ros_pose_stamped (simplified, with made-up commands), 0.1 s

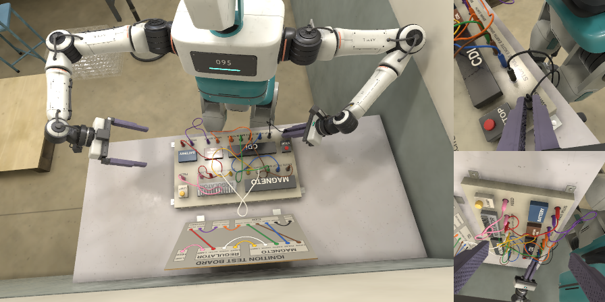R 391 -267 216, -18 73 -66, -97 -23 0, 125. L 200 241 57, -13 -64 -76, -98 19 0, 11. Base. Camera 666 150 1017, -34 -14 -93, -16 98 -9
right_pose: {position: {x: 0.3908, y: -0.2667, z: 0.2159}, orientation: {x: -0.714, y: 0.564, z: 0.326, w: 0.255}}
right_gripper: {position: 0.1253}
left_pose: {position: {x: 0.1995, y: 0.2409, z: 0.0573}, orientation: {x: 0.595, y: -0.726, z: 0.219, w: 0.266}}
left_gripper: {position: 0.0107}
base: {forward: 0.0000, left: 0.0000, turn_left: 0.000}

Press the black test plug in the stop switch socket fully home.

right_pose: {position: {x: 0.3908, y: -0.2667, z: 0.2159}, orientation: {x: -0.714, y: 0.565, z: 0.326, w: 0.255}}
left_pose: {position: {x: 0.1995, y: 0.2429, z: 0.0515}, orientation: {x: 0.598, y: -0.729, z: 0.213, w: 0.257}}
left_gripper: {position: 0.0005}
base: {forward: 0.0001, left: 0.0001, turn_left: 0.000}
